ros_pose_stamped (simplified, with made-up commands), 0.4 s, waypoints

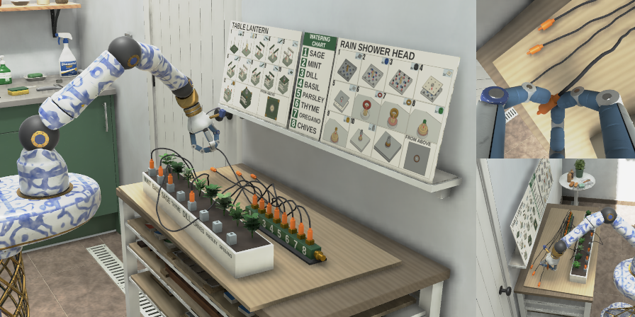R 659 57 970, 35 -18 -92, -88 -39 -26, 7, tips 0 -16 132, 6 7 131, -6 7 130. Base. Camera -369 -1752 1623, 50 81 -31, 85 -53 0
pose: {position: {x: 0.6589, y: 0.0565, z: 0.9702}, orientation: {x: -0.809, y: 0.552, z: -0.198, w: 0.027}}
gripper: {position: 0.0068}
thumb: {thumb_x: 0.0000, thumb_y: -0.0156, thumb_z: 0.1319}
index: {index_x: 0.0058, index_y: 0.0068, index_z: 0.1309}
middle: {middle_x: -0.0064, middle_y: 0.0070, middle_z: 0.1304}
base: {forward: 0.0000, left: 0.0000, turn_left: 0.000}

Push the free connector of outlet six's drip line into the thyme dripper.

pose: {position: {x: 0.6446, y: 0.0114, z: 1.0340}, orientation: {x: -0.840, y: 0.406, z: -0.360, w: 0.010}}
gripper: {position: 0.0000}
thumb: {thumb_x: 0.0000, thumb_y: -0.0035, thumb_z: 0.1247}
index: {index_x: -0.0062, index_y: -0.0032, index_z: 0.1198}
middle: {middle_x: 0.0045, middle_y: -0.0020, middle_z: 0.1202}
base: {forward: 0.0001, left: 0.0002, turn_left: 0.000}
